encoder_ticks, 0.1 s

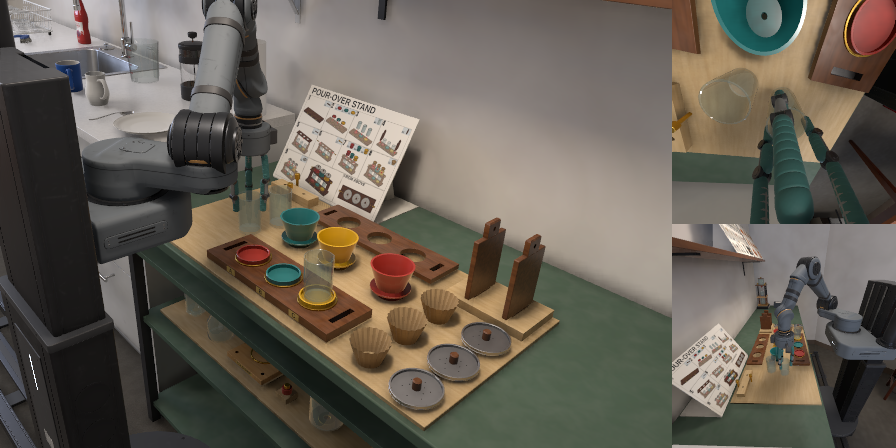R joints 54 -97 40 110 -8 35 68, 416 120 867, 0 1 -100, -56 -83 0, 58. Torso joints 770. Base. Camera -358 -974 1500, 62 63 -46, 73 -68 5
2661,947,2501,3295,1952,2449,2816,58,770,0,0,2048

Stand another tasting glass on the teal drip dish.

2657,951,2486,3297,1946,2465,2813,49,770,0,0,2048
